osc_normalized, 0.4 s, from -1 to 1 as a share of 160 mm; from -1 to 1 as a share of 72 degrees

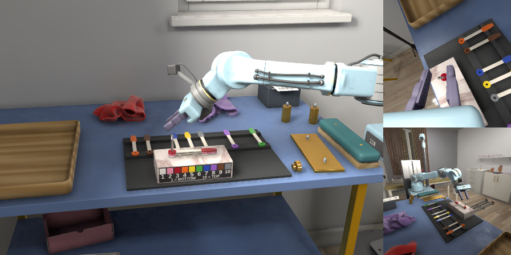R 845 113 141, 71 -19 -68, -28 -96 -3, 29. Camera 960 1059 547, -16 -90 -41, -99 17 1

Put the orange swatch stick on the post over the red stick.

[0.246, -0.265, -0.080, -0.009, -0.055, 0.215, 0.20]
